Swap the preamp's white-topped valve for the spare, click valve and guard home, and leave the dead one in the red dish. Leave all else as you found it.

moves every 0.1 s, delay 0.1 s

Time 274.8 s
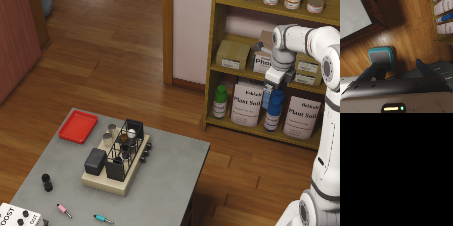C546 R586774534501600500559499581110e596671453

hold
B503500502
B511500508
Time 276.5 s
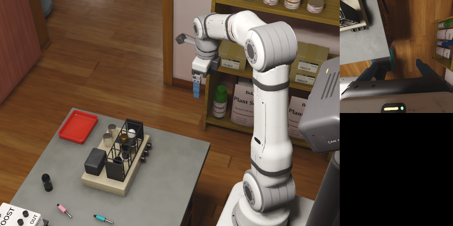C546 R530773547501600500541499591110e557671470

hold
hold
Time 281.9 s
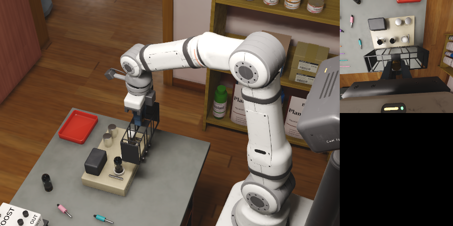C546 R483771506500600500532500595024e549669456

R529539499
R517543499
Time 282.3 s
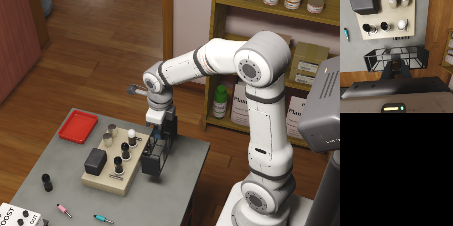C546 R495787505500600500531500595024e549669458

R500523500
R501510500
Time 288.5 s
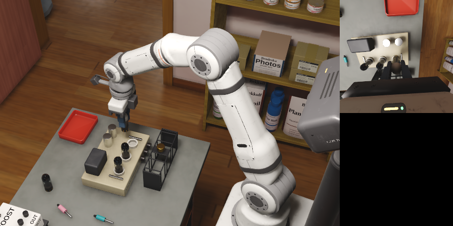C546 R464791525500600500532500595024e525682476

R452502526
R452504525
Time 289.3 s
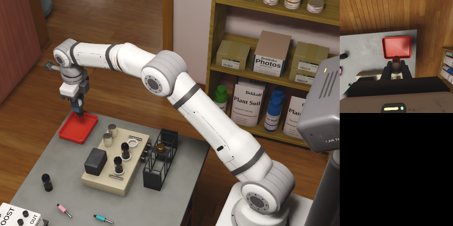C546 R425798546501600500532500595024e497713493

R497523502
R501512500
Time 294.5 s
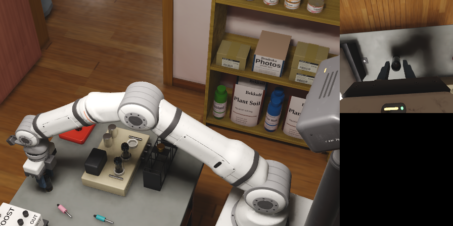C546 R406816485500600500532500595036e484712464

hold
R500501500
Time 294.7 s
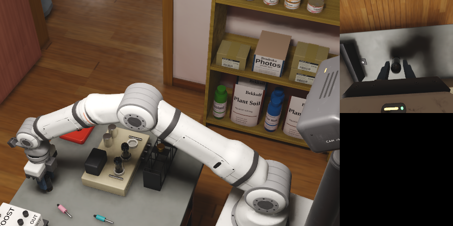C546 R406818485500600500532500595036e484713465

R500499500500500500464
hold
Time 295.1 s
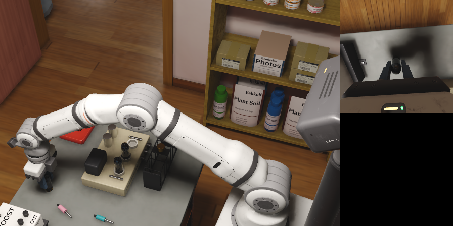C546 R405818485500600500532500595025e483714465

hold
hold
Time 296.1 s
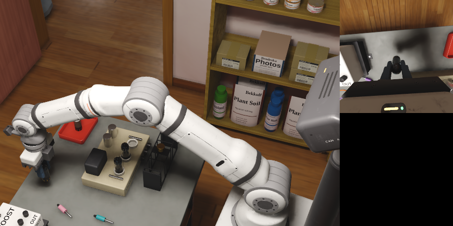C546 R406802486500600500532500595024e488708464

R535472519500500500500
R542481523
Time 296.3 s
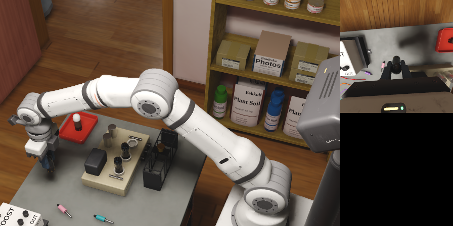C546 R412795489500600500532500595024e493702464

R546489525
R547493526
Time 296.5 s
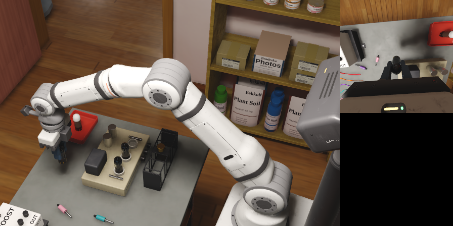C546 R422791494500600500531500595024e500695466

R548494526
R548494526
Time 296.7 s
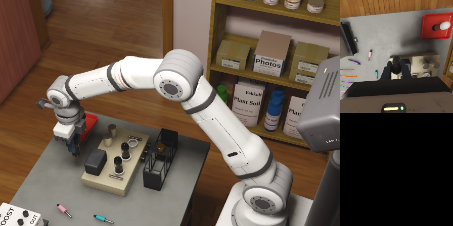C546 R432790500500600500531500595024e506690467

R548494526
R547494526
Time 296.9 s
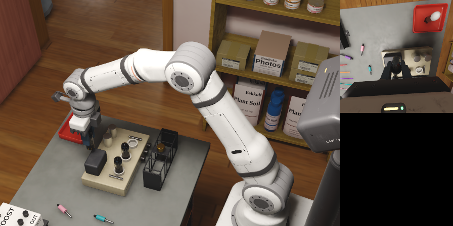C546 R443789505500600500531500595024e513685469

R547496526
R547499525
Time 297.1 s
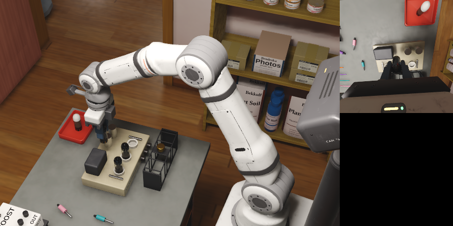C546 R453788511500600500531500595024e520682470

R543507524
R537516520
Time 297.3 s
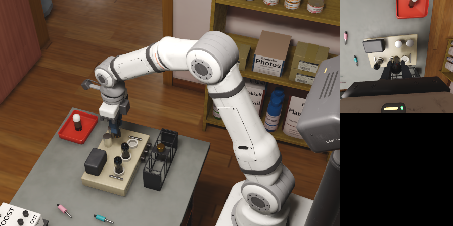C546 R463788516500600500531500595024e525679471

R523521513
R510520505
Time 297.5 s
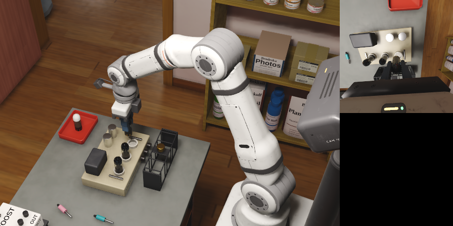C546 R470792520500600500531500595024e528679473

R503512501
hold
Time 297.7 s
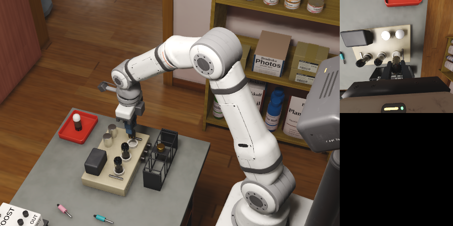C546 R472796521500600500531500595024e528680475

hold
hold
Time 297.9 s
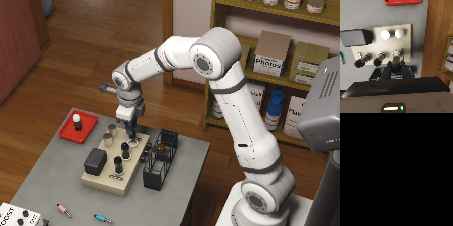C546 R472797521500600500531500595024e527680475

hold
hold
R500507500
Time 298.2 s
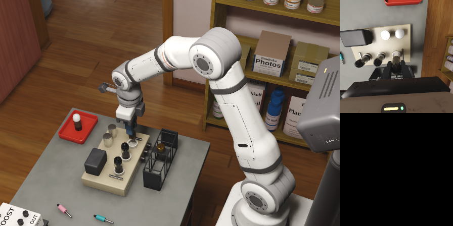C546 R472797521500600500531500595024e527680475

R499514500
R499517500
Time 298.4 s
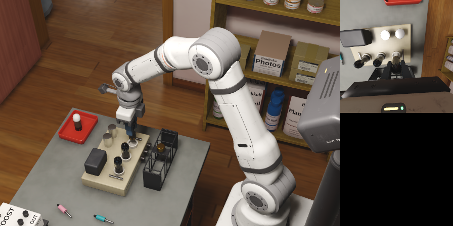C546 R472799521500600500531500595024e527680475

R500516500
R501514500
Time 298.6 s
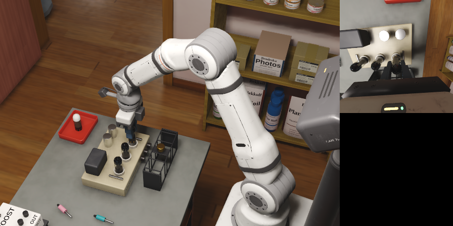C546 R471802521500600500531500595024e525681477

R501512500
R500510500
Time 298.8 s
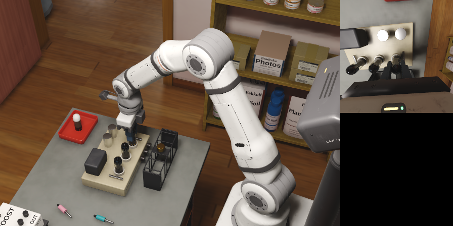C546 R471805521500600500531500595024e524683478

R500510500
R501511500
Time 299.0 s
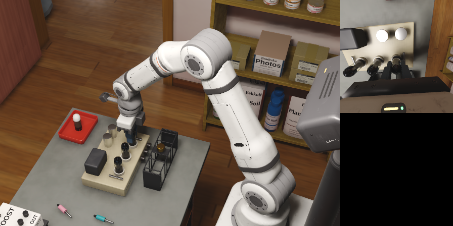C546 R471807521500600500531500595024e523683479

R501515500
R501515500500500500500
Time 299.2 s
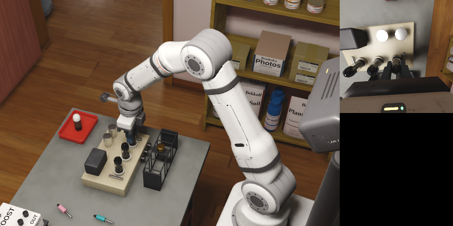C546 R471807521500600500531500595024e522684479

hold
hold
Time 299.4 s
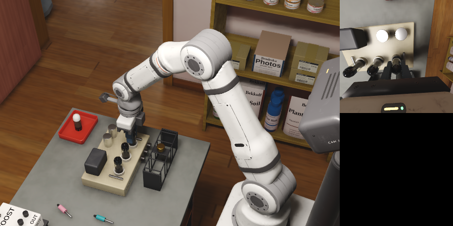C546 R471807521500600500531500595024e522684479

R501509500
R501504500
R501501500
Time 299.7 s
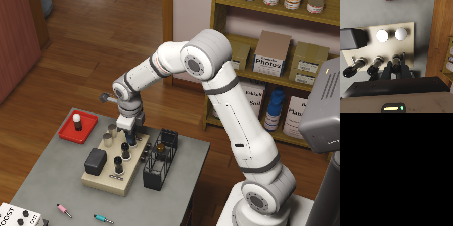C546 R471807521500600500531500595024e522684479

R501499500
hold
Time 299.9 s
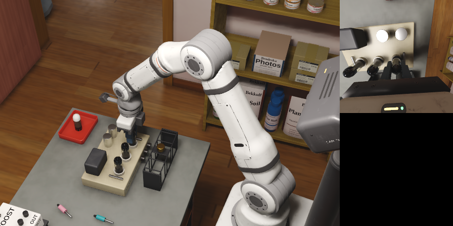C546 R471807521500600500531500595024e523684478

hold
R501499500500500500518
hold
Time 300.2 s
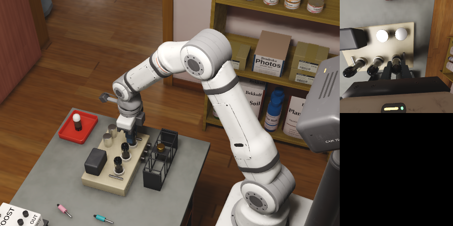C546 R471807521500600500531500595024e523683478

hold
hold
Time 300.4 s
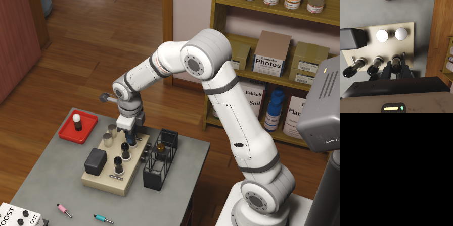C546 R471807521500600500531500595030e523683478

hold
hold
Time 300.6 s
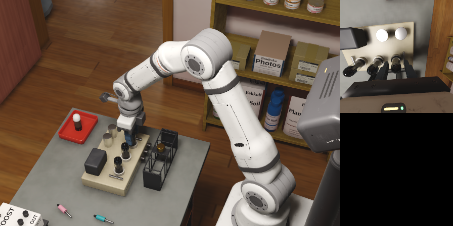C546 R472807521500600500531500595042e523683478

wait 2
R500492500
R500482500
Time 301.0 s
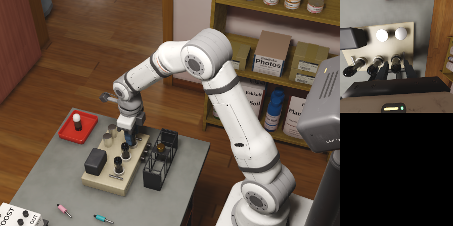C546 R472807521500600500531500595042e523683478

R500470500
R502463499
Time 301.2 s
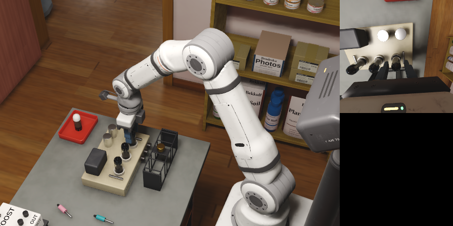C546 R471803521500600500531500595042e524682477

R508466494
R517475489
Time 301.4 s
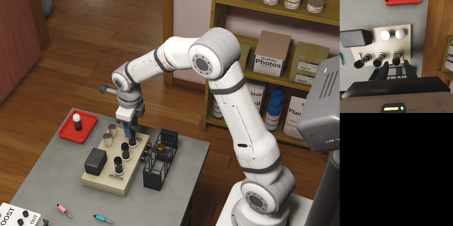C546 R472795520500600500531500595042e528679474

R528490482
R536502477
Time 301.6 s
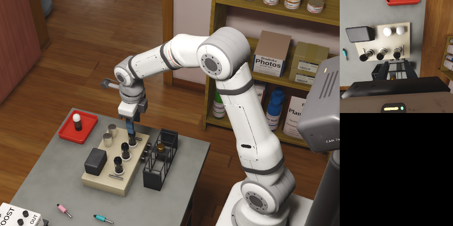C546 R475790518500600500531500595042e533676470

R538509476
R535511478
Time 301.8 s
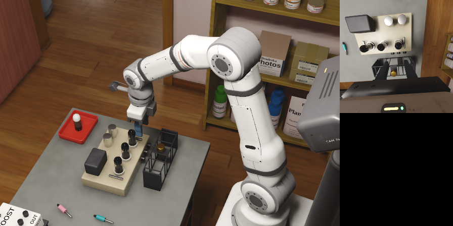C546 R483790513500600500532500595042e538673467

R527510484
R518507489
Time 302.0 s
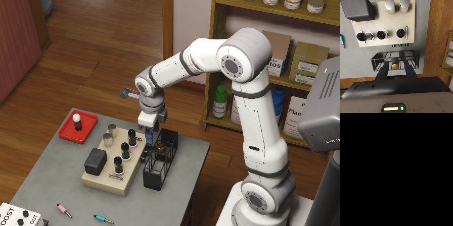C546 R490792508500600500531500595042e543671463

R509504494
hold
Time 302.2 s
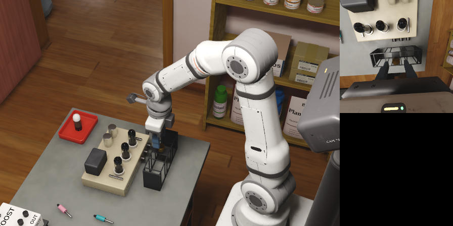C546 R495794506500600500531500595042e545671462

hold
hold
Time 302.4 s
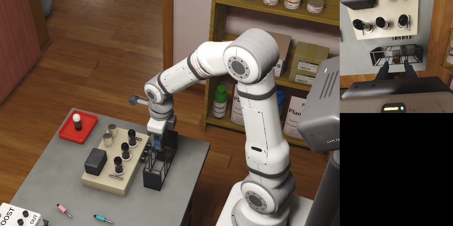C546 R495794505500600500531500595042e545671462

R500506501500500500494
R500513501
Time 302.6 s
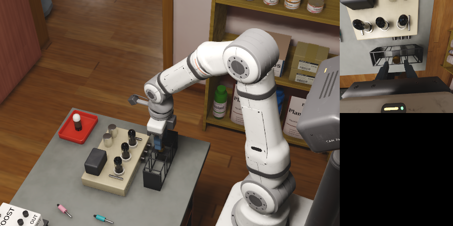C546 R495794505500600500531500595042e545671462

R500517501
R500517501
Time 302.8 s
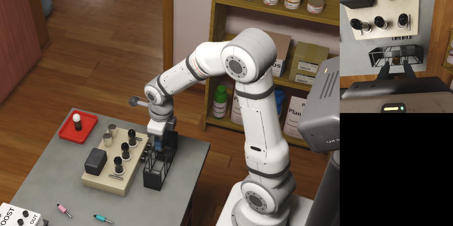C546 R495797505500600500531500595036e544671463

R500513500
R500509500
